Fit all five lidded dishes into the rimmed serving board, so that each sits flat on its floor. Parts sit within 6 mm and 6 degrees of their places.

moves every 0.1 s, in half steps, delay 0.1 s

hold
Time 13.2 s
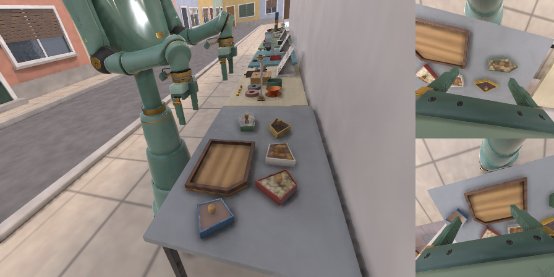C531 R468572413499600500534500594110e400518435 L512559483500600499533501594110e457512531

Le506500508
Le517500520
Le524498524
hold
hold
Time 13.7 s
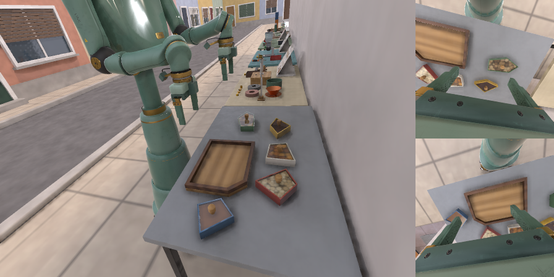C531 R468572413499600500534500594110e400518435 L512559483501600500533500594110e460511535

hold
hold
B501496500
B502488500
B504477501
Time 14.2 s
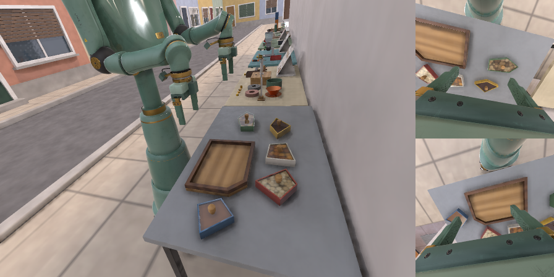C531 R468572411499600500534500594110e400518433 L512559482500600499533501594110e460511533

B507467501
B509459501
B509454501
B509452501
B509452501
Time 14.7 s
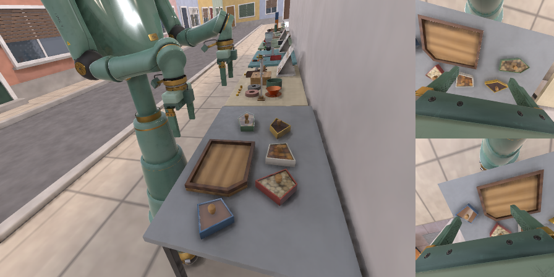C531 R466572391499600500533500594110e398518416 L509559461500600499532501595110e458511516

B509457501
R499498503 L499498503 B508462501
B506470501
B503481500
hold
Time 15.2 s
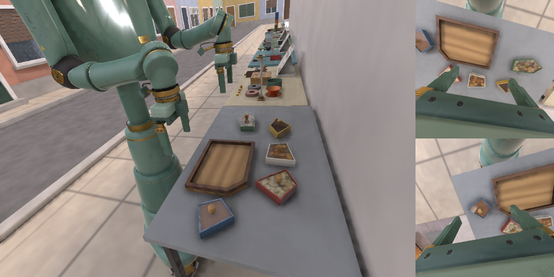C531 R463573370499600501533500594110e395518394 L506559441500600500532500595110e455511494

hold
hold
hold
hold
hold
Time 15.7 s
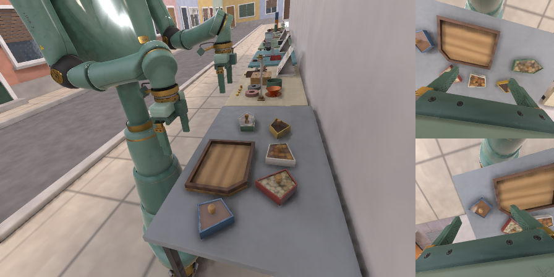C531 R463572371499600500533500594110e395518392 L506559441500600499532501595110e454511492

hold
hold
hold
hold
R499496485500492500460 L507500514500506500460
